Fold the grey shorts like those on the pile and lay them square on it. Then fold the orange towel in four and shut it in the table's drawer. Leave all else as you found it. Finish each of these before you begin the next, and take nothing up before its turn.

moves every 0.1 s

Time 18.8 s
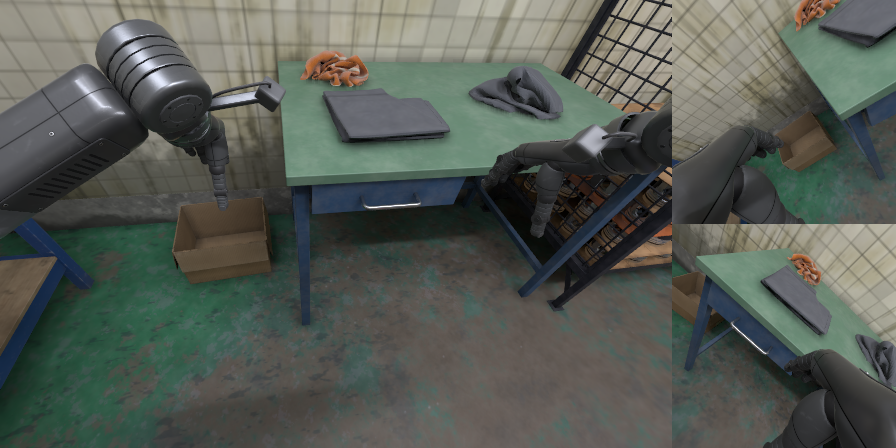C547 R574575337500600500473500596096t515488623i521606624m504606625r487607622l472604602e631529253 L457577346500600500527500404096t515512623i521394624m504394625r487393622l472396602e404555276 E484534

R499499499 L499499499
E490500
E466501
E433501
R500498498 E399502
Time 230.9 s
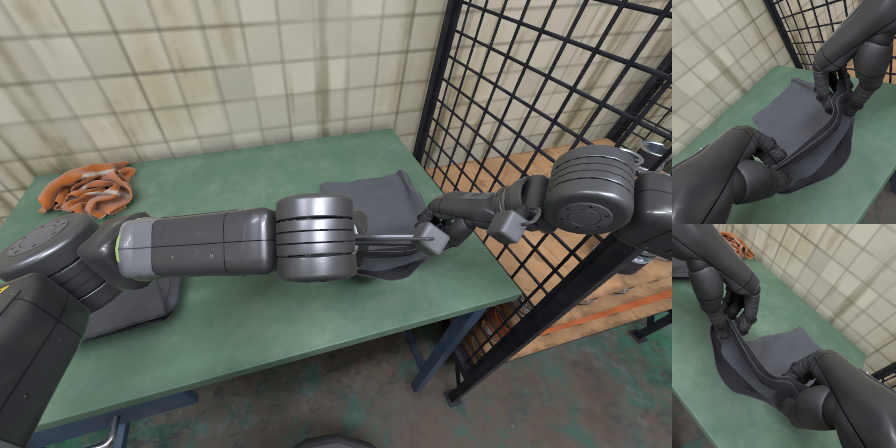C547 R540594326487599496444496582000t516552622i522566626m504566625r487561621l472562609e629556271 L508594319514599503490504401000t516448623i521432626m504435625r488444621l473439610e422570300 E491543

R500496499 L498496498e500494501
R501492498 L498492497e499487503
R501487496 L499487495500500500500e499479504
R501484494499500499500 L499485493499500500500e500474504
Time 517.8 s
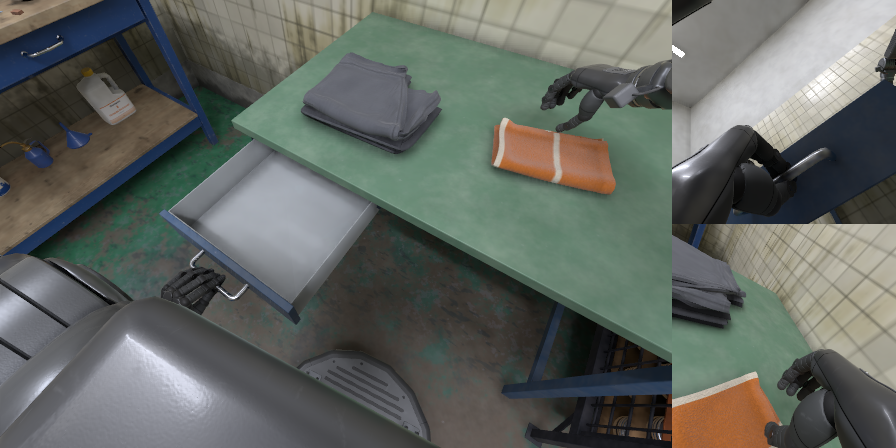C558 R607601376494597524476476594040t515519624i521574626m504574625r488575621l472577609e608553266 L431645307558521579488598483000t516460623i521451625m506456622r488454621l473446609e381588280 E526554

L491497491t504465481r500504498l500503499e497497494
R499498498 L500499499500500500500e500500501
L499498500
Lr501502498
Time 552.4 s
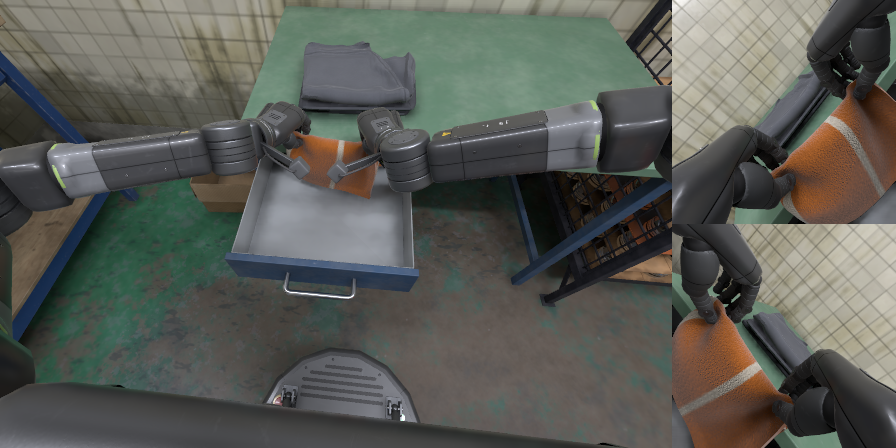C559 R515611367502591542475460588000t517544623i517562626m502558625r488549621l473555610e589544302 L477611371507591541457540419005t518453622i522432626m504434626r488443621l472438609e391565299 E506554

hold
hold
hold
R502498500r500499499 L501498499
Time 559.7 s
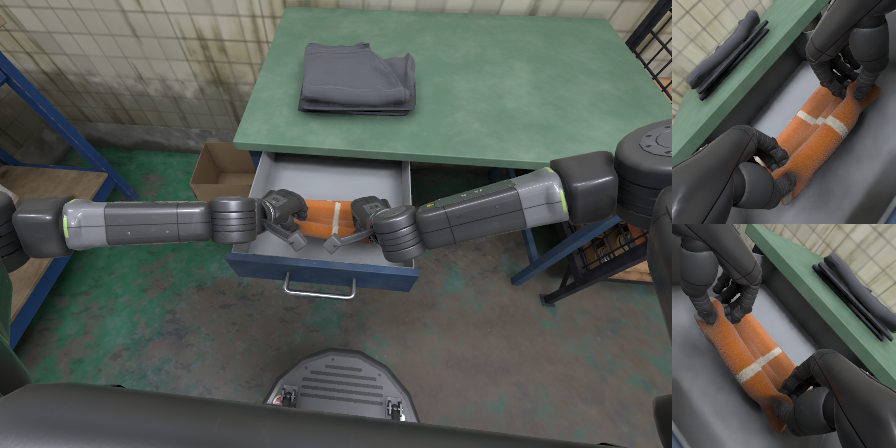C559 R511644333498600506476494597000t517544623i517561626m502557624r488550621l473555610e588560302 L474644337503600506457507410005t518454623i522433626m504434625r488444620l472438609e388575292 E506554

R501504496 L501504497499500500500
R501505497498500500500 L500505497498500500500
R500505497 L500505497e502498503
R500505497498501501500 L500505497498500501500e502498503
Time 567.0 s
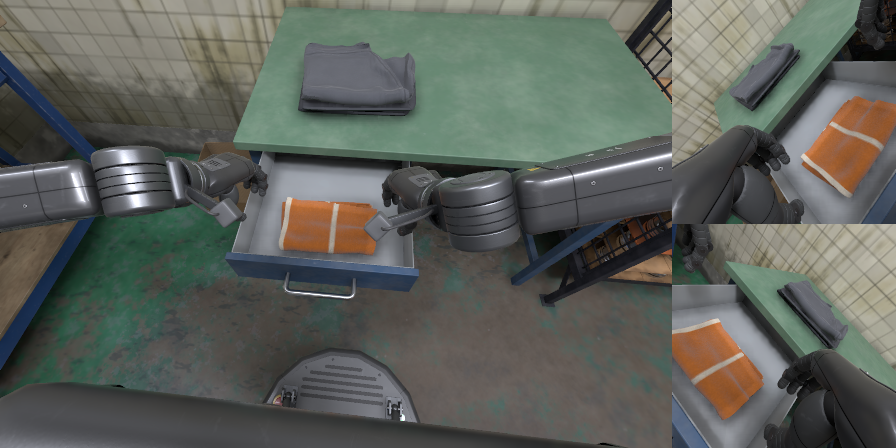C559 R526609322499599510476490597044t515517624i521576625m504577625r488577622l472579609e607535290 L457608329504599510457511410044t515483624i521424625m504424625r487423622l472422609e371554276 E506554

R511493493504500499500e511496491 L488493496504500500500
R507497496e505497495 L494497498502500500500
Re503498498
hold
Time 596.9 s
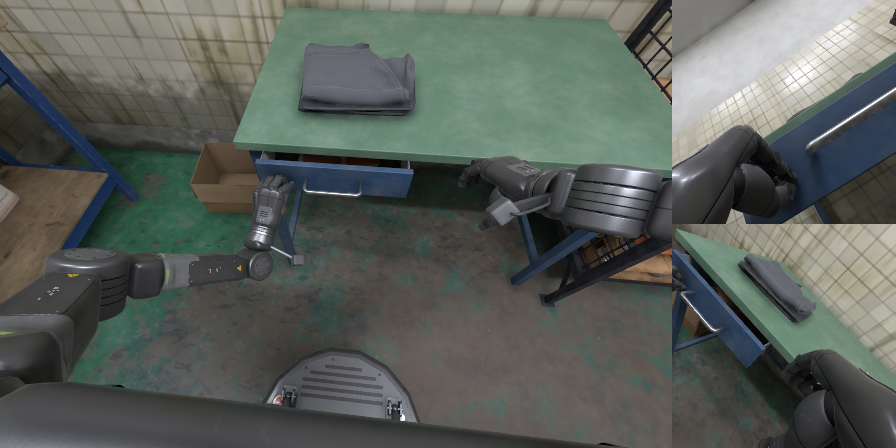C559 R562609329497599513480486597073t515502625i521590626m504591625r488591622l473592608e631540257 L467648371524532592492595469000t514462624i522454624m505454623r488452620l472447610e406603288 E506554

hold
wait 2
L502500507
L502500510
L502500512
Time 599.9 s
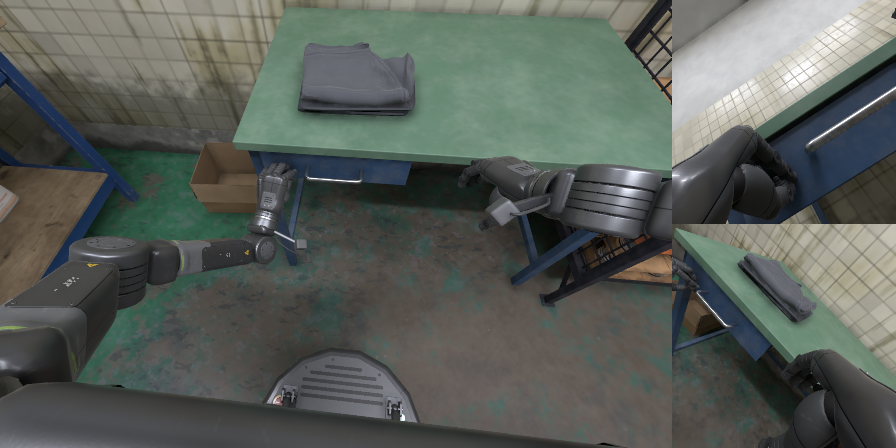C559 R562609329497599513480486597073t515502625i521590626m504591625r488591622l473592608e631540257 L467648381524532592492595469000t514462623i522453625m505453623r488451620l472447610e413602292 E506554

hold
L501499499500501501500i501495501r500497501
L501499494t500507502i502485504m499489503r499493502l498491502
L499498487t500526503i502469504m499471504r498474504l497479503
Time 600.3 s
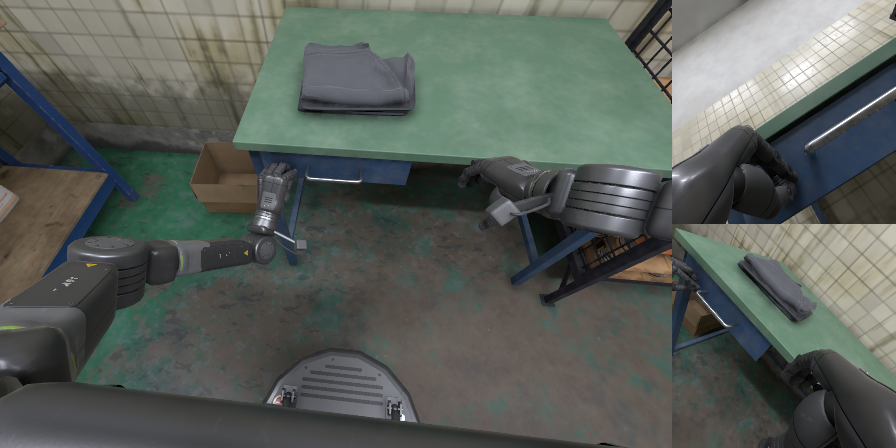C559 R562609329497599513480487597073t515502625i521590626m504591625r488591622l473592608e631540256 L468648380524533591491594469000t514462623i522450626m504450625r488448621l472445610e412602292 E506554

L496498481t500538501i502460501m500461501r500465502l499464499
L494497478t501532499i500467498m500470499r500465499l501471497
L494496478i498481497r501479497
L495495479498501500500t500506499i497491498m500492499l502492497
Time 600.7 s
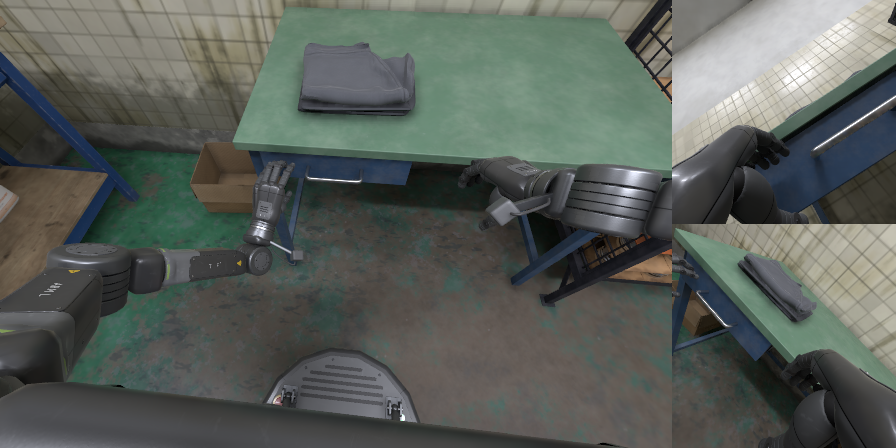C559 R562609329497599513480487597073t515502625i521590626m504591625r488591622l473592608e631540256 L466647372524533591491594468072t514498624i523409627m504413626r487410622l471410609e406601289 E506554

L495495480496501501500t500501500
L494493481494501502500i499499499
L493491481492501502500
L492489481492502502500i500501499e475481494
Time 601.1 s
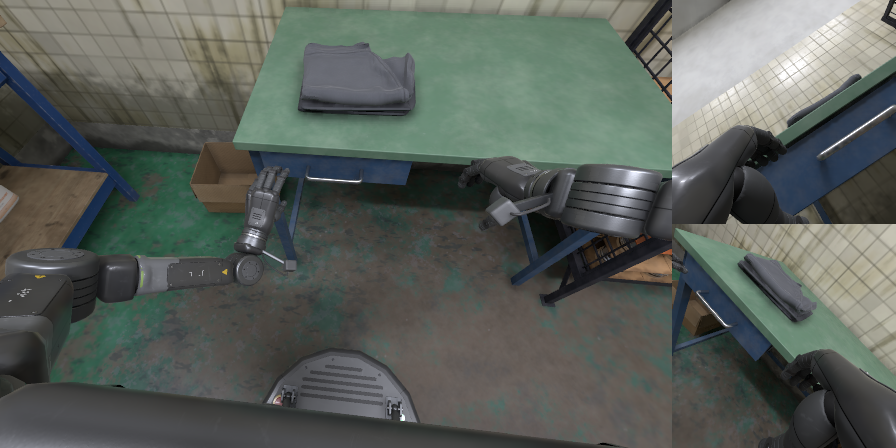C559 R562609329497599513480487597073t515502625i521590626m504591625r488591622l473592608e631540256 L464645365525539589489592462077t514500624i521407626m504408626r487408621l473408608e397597285 E506554

L493488482492502503500
L492488483492501503500t501499500
L493488484493501502500
L492487484494501502500
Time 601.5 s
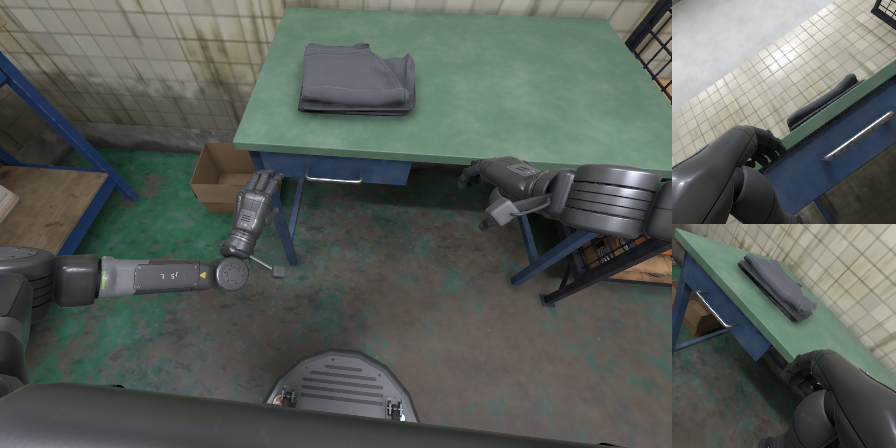C559 R562609329497599513480487597073t515502625i521590626m504591625r488591622l473592608e631540257 L461641358524550583485586452076t515499624i521408625m504408626r487408621l473408608e388590282 E506554

L492487484494501502500
L492487484494501502500
L492487484494501501500
L492487484494501501500
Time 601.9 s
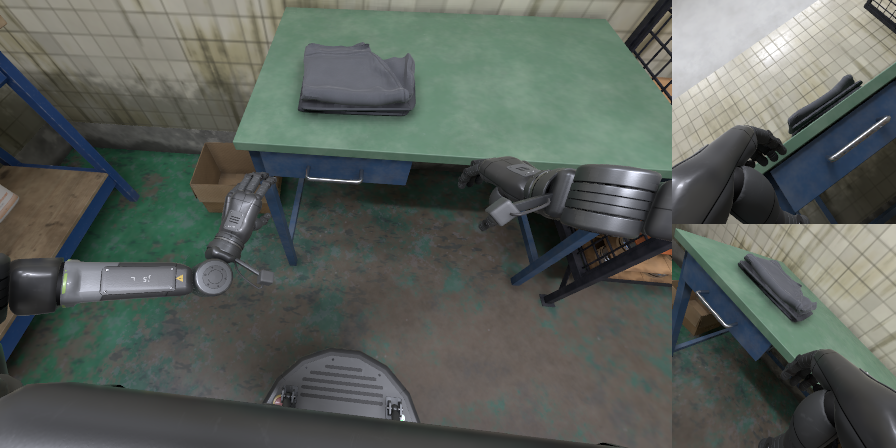C559 R562609329497599513480487597073t515502625i521590626m504591625r488591622l473592608e631540257 L458636351524559577482581444076t515499624i521408625m504408626r487408621l473408608e381584278 E506554

L493487485494501501500
L494489488496501502500
L496492492497501501500
L498496496
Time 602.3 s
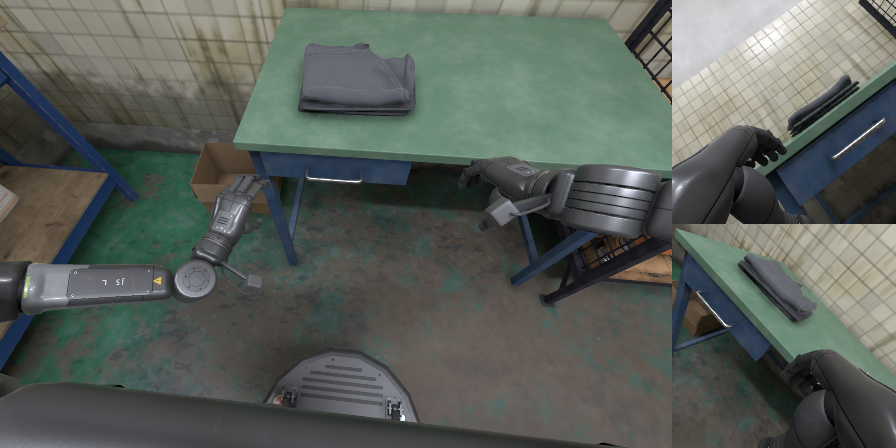C559 R562609329497599513480486597073t515502625i521590626m504591625r488591622l473592608e631540257 L455632346524564573479577439076t515499624i521408625m504408626r487408621l473408608e376578274 E506554

hold
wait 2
L500500499
hold
hold
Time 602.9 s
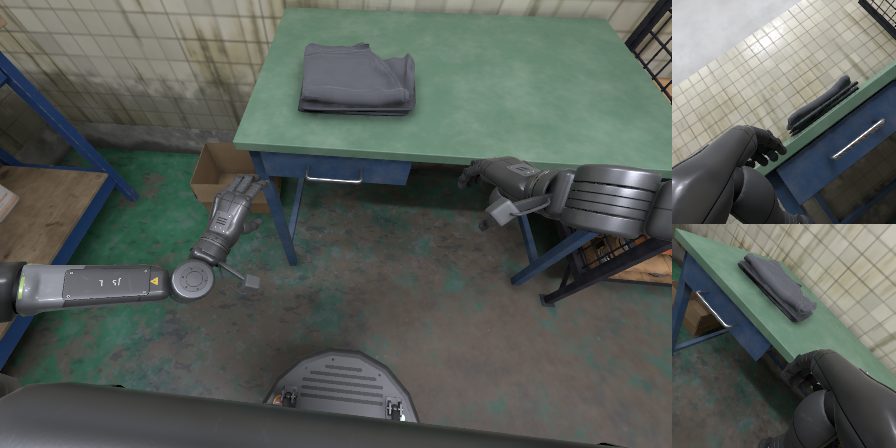C559 R562609329497599513480486597073t515502625i521590626m504591625r488591622l473592608e631540257 L455632345524565573479576439076t515499624i521408625m504408626r487408621l473408608e376578274 E506554

hold
hold
hold
hold
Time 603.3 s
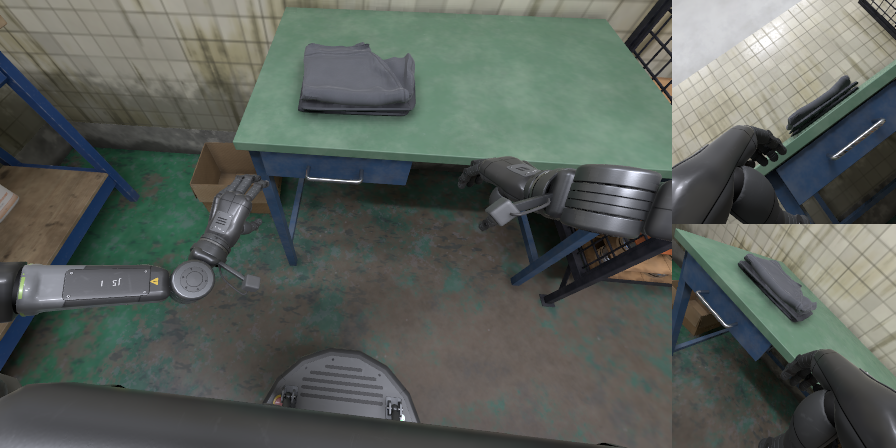C559 R562609329497599513480486597073t515502625i521590626m504591625r488591622l473592608e631540257 L455632345524564573479576439076t515499624i521408625m504408626r487408621l473408608e376578274 E506554

L500499500
hold
hold
hold
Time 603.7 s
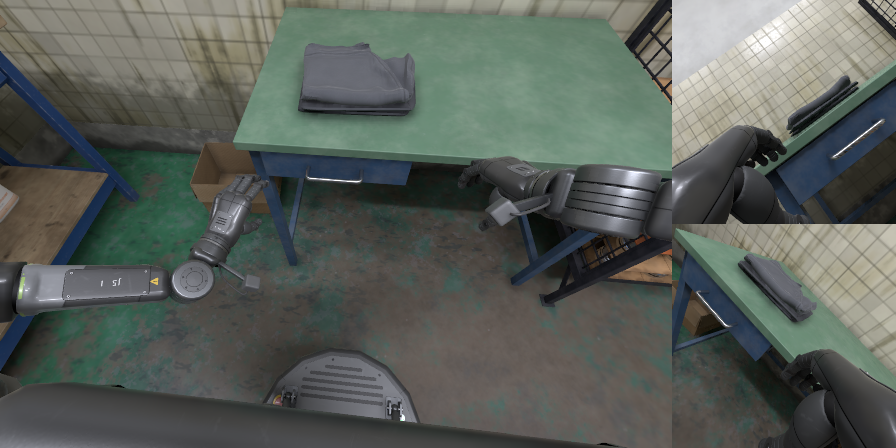C559 R562609329497599513480486597073t515502625i521590626m504591625r488591622l473592608e631540257 L455632345524565572479576439076t515499624i521408625m504408626r487408621l473408608e376578274 E506554

done
